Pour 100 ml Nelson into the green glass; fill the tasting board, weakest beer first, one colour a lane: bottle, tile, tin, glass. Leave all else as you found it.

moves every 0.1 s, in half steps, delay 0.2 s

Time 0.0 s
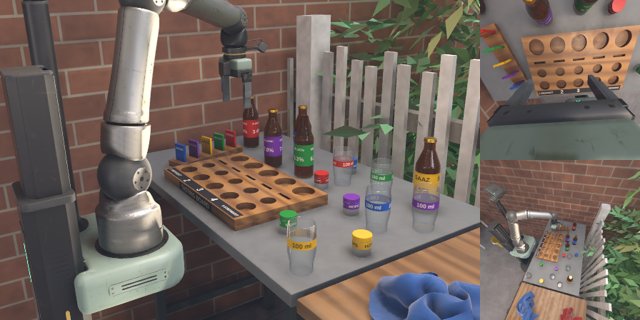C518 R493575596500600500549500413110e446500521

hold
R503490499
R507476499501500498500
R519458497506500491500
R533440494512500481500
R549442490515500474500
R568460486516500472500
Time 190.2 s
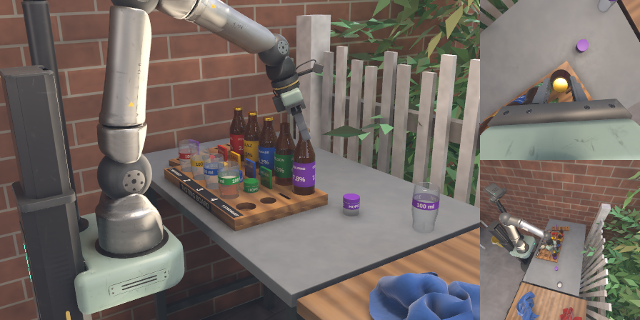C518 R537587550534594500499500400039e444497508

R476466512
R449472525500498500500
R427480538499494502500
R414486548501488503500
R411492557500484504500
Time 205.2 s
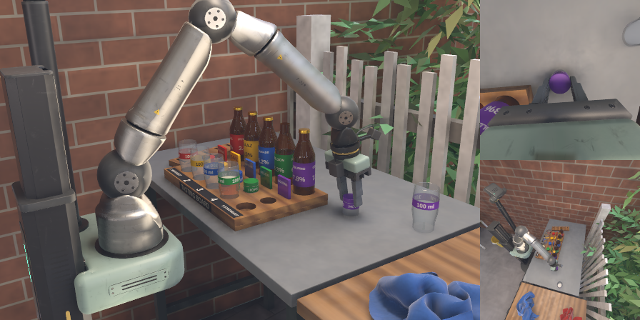C518 R562625528515599508549500413040e482512514

R490478498
R467470491
R443468486
R421464482
R411464480
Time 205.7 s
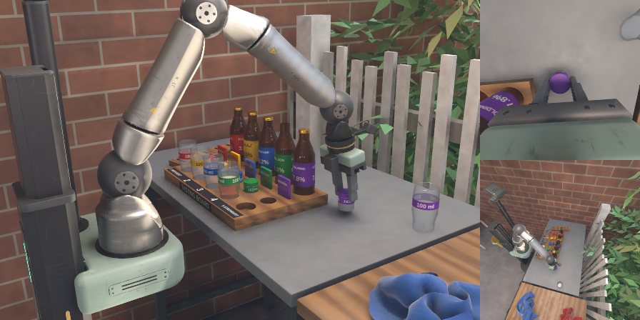C518 R557620527515599508549500413040e478509513

R406464482
R404468488
R401476499
R402486513
R409498533
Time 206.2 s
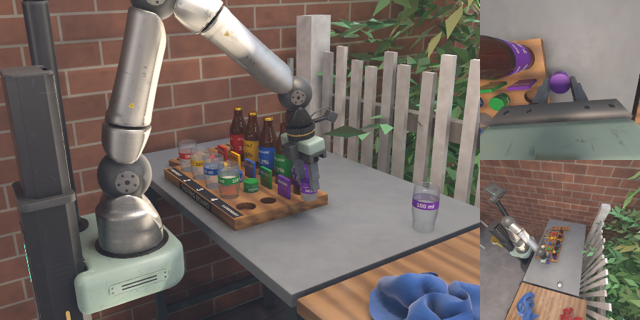C518 R533611523516598508549499413040e455499507

R424510550
R447516552
R467518545
R483522528
R494524510
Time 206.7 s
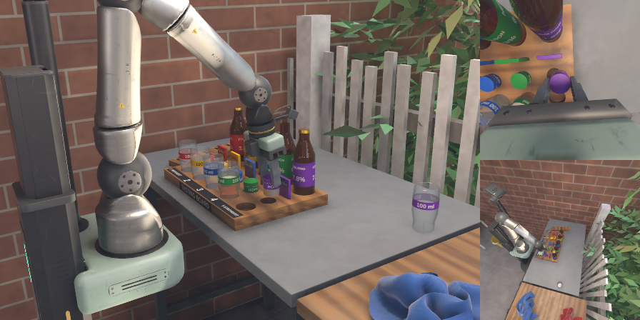C518 R512612533515599508549499413040e439497503

R500514500
hold
hold
hold
hold
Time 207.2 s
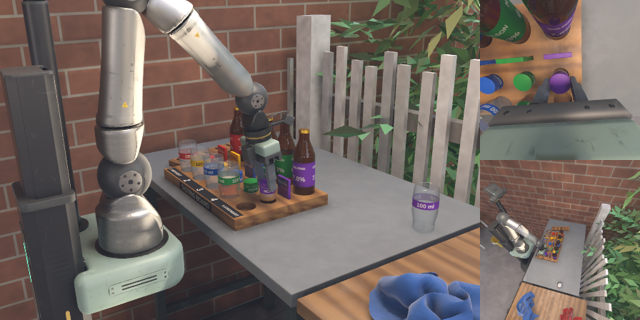C518 R511616536515599508549500413040e441497505

R502502501
R503504499499500502500
R503506499
R501508498
R500510500
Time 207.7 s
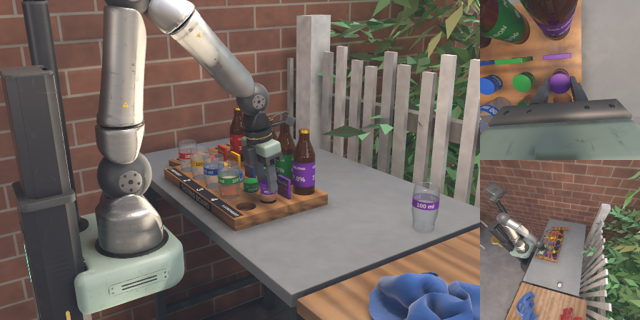C518 R511617536514599508549500413040e442497505

R500510500
R500510500
R500510500
R500510500
R500510500
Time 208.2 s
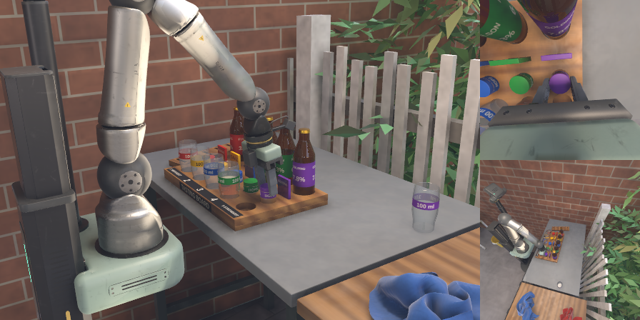C518 R511619535514599508549500413040e444497506

R500510500
R500510500
hold
R500502500
hold
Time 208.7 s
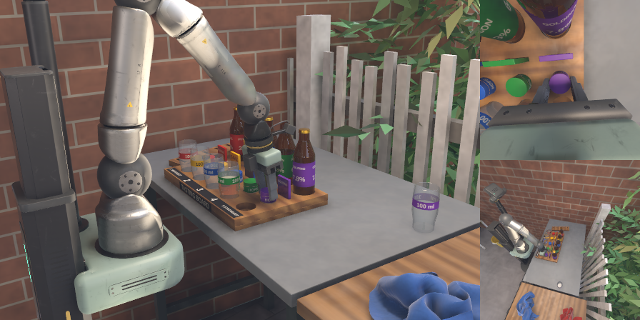C518 R511622536514599508549500413040e446498507

hold
R500502500500500500510
hold
R500500500
hold
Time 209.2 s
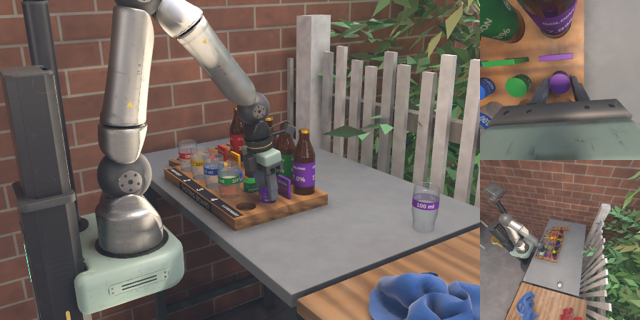C518 R511622536514599508549500413050e446498507

hold
hold
R500490500
R500474500
R504462495
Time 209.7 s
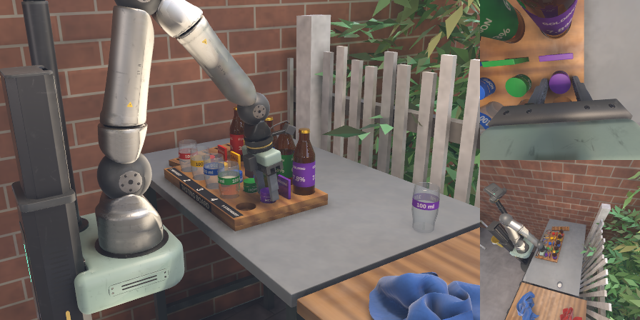C518 R511622536514599508549500413050e446498507

R516458487
R536454475500496500500
R560452462501490498500
R582454457503484497500
R592462459504478495500
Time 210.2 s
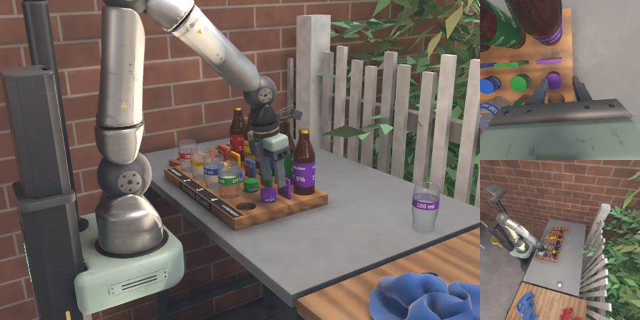C518 R517611532514599508551500414050e441497504

R598472464505474493508
R602478465505474493500
R605484469505474493514
R604486470505474493500
R604488470505474493508
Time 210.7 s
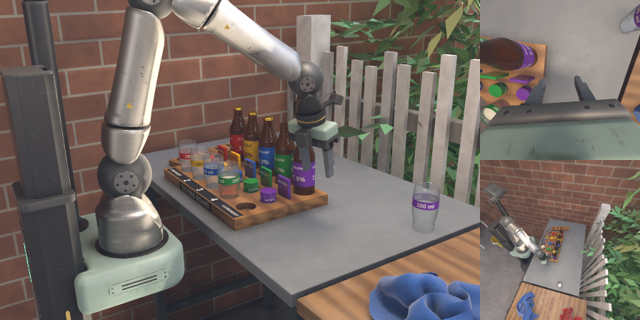C518 R543602521516597516569501427066e454499505

R604490472507474494500
R604490472507474494500
R604490470507474494500
R604492472506476496500
R604494470506478496500
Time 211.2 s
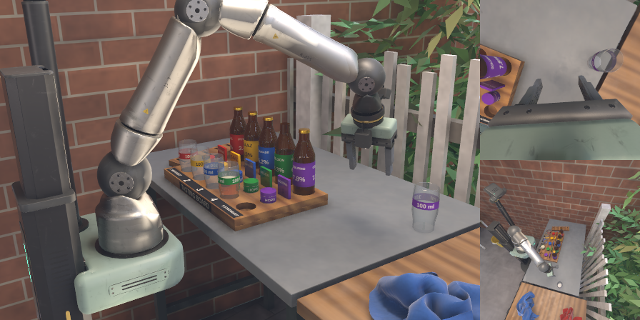C518 R569599514516596525584500445073e477508503

R595496473503484497503
R578498477501492496500
R553502487501496498500
R525510491
R510510497
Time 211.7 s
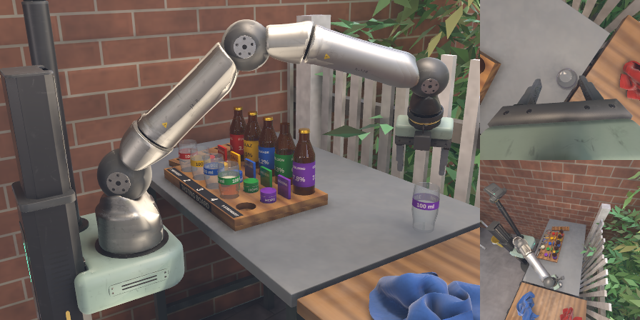C518 R597598506513594531592500461076e499525497

R502504501
hold
hold
hold
hold
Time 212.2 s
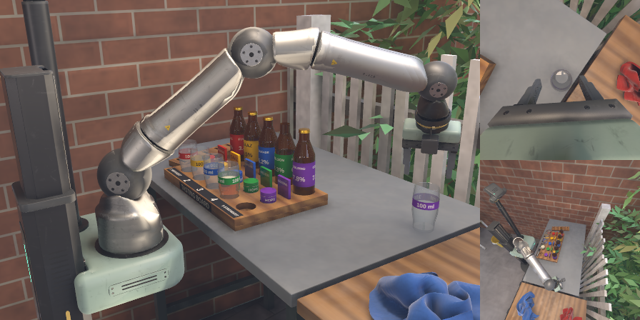C518 R599599505513594531592500461076e503528496

R502518501501500498500
R502538501
R502552501
R502556501
R500554500
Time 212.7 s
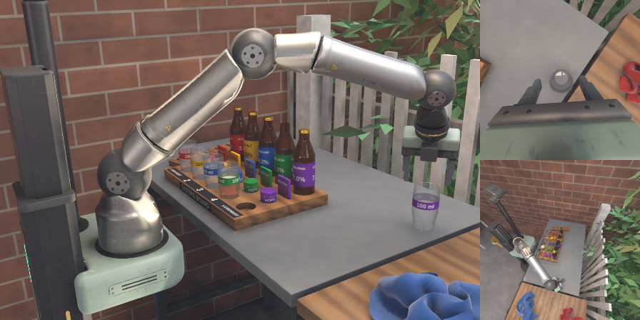C518 R599605505514594531592500461076e503529496

R500546500
R500536500
R500528500
R498516499
hold
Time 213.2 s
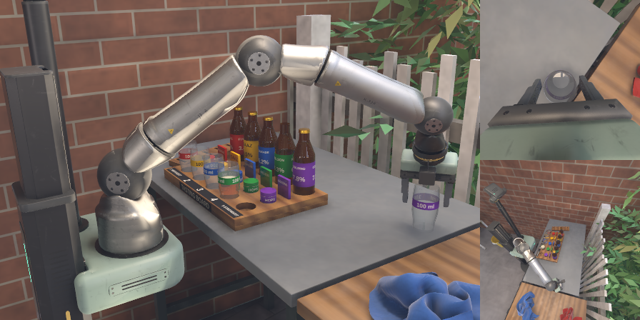C518 R599617505514594532592500461076e506532495

hold
R500498500500500500475
hold
R502500501
hold
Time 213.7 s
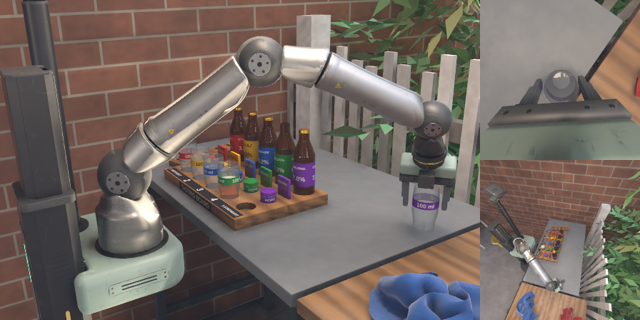C518 R599618505514594532592500461057e506533495

hold
hold
R498490499
R491480501
R465476507
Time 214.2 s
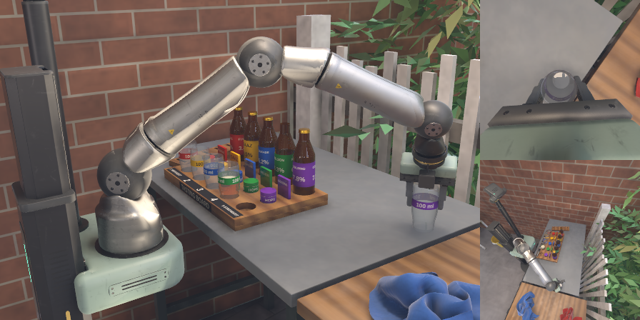C518 R599618505513594532592500461055e506533495

R438476514500496500500
R417474519500488500500
R404474520500482500500
R399476522499478502500
R399476522499476502500
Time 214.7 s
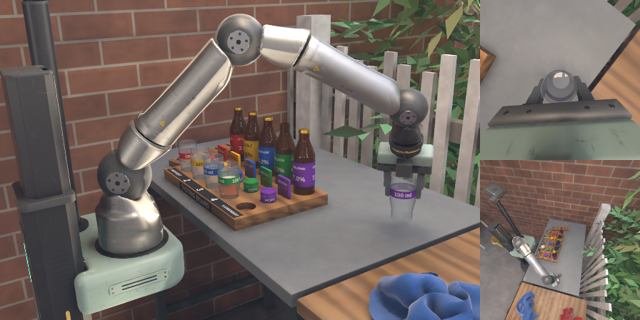C518 R587613508513594532594499465055e496522496

R401476523501474503500
R399476522502472501500
R398478524500472500500
R398478524499474502500
R398480524499474502500
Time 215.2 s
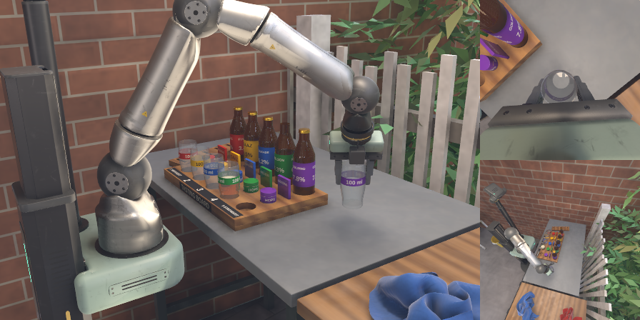C518 R556606515505594534599499490055e477508497

R399482522499472502500
R397482521500472500500
R397484521502472501500
R396484523501474503500
R398486524499474502500
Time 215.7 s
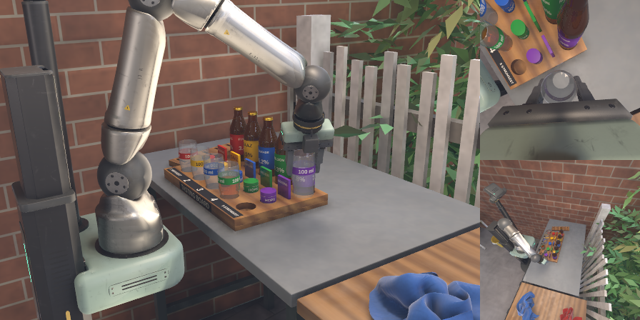C518 R528601521496594534599499515055e455499499

R400494525500476500500
R404506524500480500500
R424528517499486502500
R450548512
R478548506
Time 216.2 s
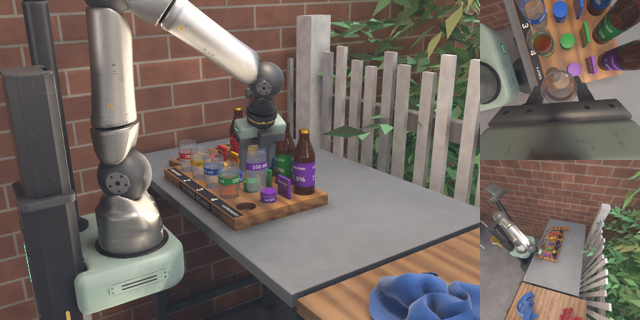C518 R501600528489594532593499535055e433496502

R493534501500498500500
R500516500
hold
R500500500
hold
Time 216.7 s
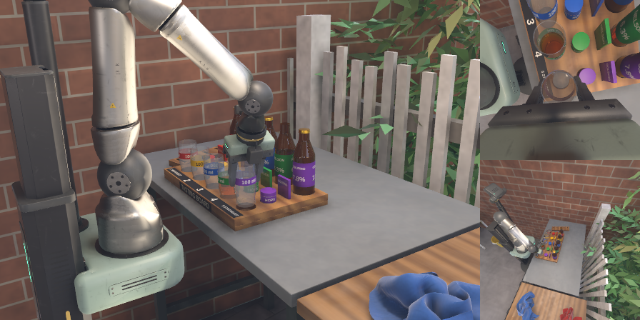C518 R496609529487594532593500538055e434496502

hold
hold
R501500498
R501504498501500503500
R503506499
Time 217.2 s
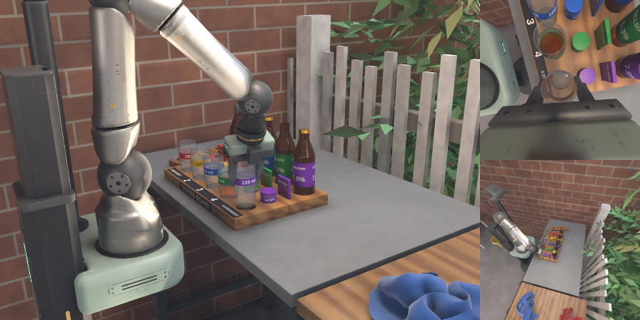C518 R496609529487594532593500538055e435496502

R503508499499500502500
R500508500
R500510500
R500510500
R500510500
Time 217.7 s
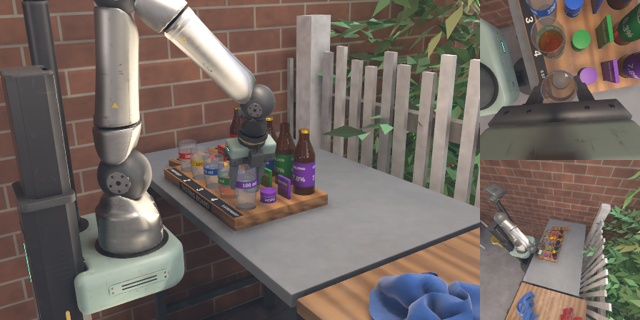C518 R497611529486594532593501538055e437496502

R500508500
R500508500
R500510500
R500510500
R500506500
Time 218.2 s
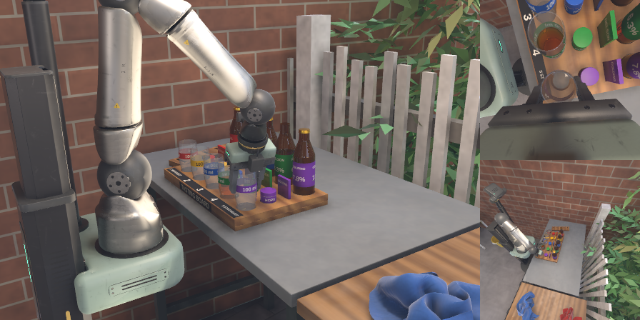C518 R497614529486594532593501538055e440497502

R500502500
hold
hold
R500502500500500500511
hold
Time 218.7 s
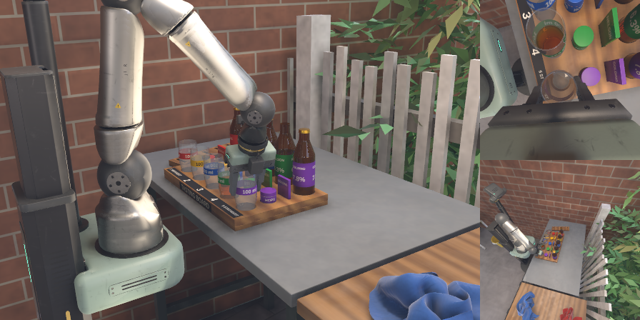C518 R496615529486594532593501538055e441497502

R500500500
hold
hold
hold
R500490500
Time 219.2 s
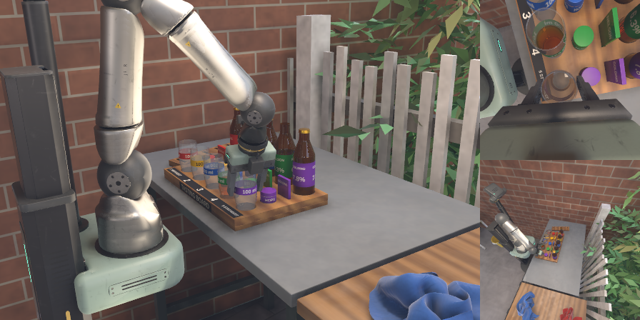C518 R496615529486594532593501538066e441497502

R500474500
R500454500
R500434500
R501426507500504500500
R505432519500510500500
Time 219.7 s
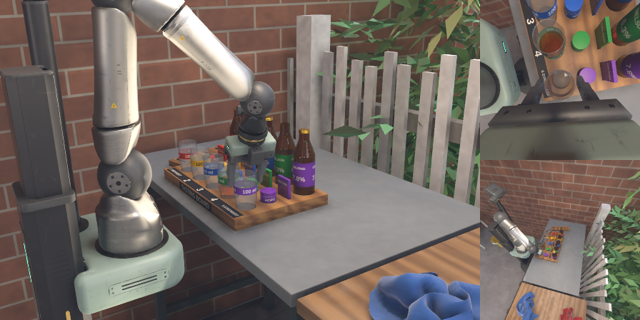C518 R496608529486594532593501538066e436496502

R509442532498518499500
R510450539496526499500
R510454540496532499514
R512456539496536499500
R514456540496536499523
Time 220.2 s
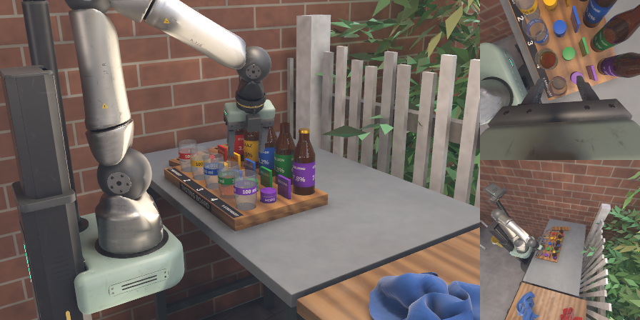C518 R498591536492595531598501522066e423497502

R514458540498536499500
R514458540498536499507e484502513
R515456538496534500500
R516454536496534500500
R516454536497530501500
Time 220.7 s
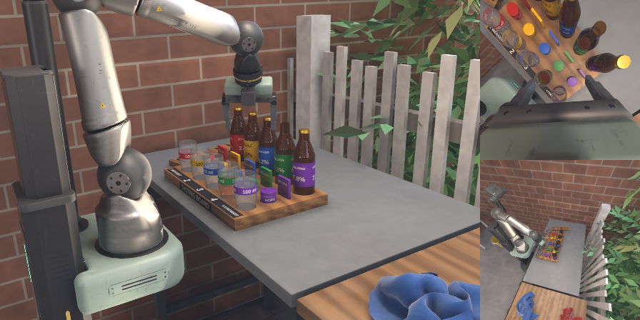C518 R502579547504596529599500487100e417497504

R513458533497522501500
R510468523498512499500
R504480512500506500500
R500492504
R502498501
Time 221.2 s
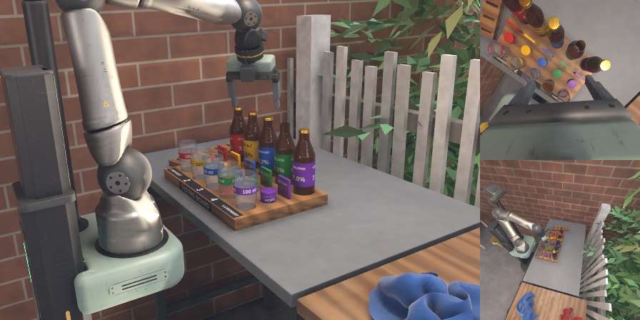C518 R505568555509597524594499467100e418497506

hold
hold
hold
hold
hold
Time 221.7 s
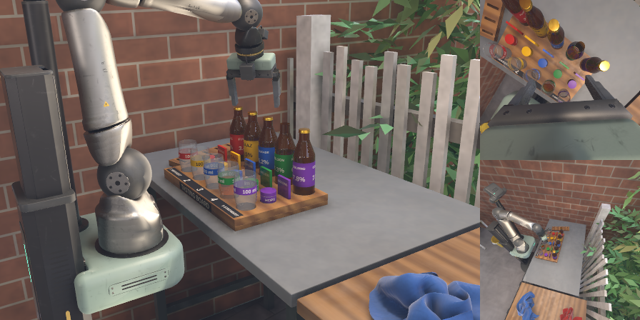C518 R506567555509597525594500467100e418497506

hold
hold
hold
hold
hold
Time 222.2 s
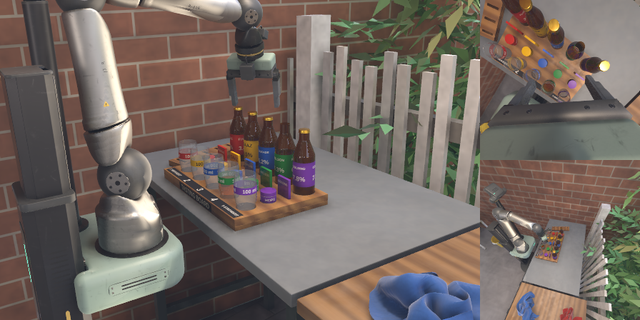C518 R506567555509597525594500467100e418497506

hold
hold
hold
hold
hold
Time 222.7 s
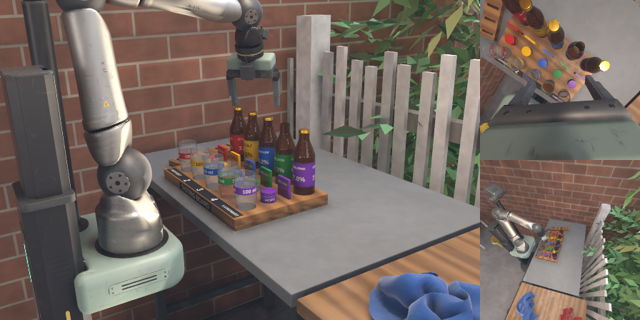C518 R506567555509597525594500467100e418497506

hold
hold
hold
hold
hold
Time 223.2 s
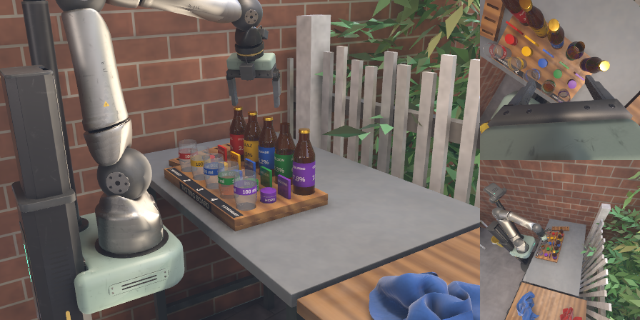C518 R506567555509597525594500467100e418497506

done
